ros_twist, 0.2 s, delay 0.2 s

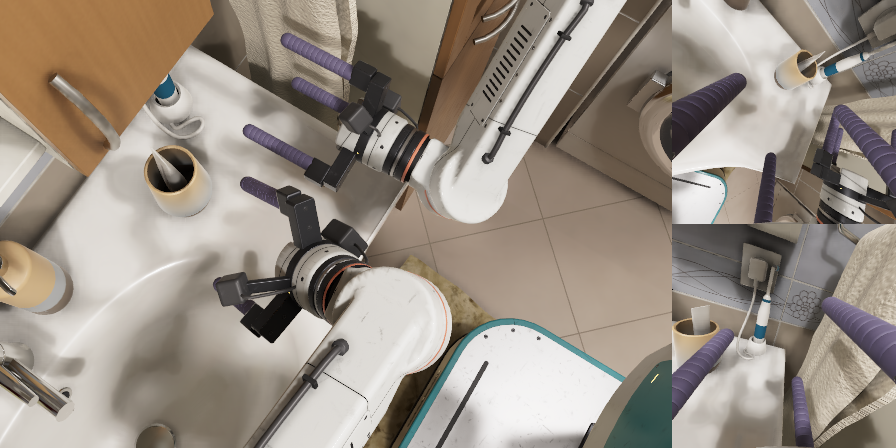R 645 -154 146, 100 3 -2, 3 -45 89, 116. L 556 18 159, 70 -11 -71, 55 -56 63, 116. Camera 385 134 912, 14 -22 -96, -84 -54 0

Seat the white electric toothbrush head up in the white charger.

right_twist: {linear: {x: 0.000, y: 0.000, z: 0.000}, angular: {x: 0.00, y: 0.00, z: 0.00}}
right_gripper: {position: 0.116}
left_twist: {linear: {x: 0.000, y: 0.000, z: 0.000}, angular: {x: 0.00, y: 0.00, z: 0.00}}
left_gripper: {position: 0.116}
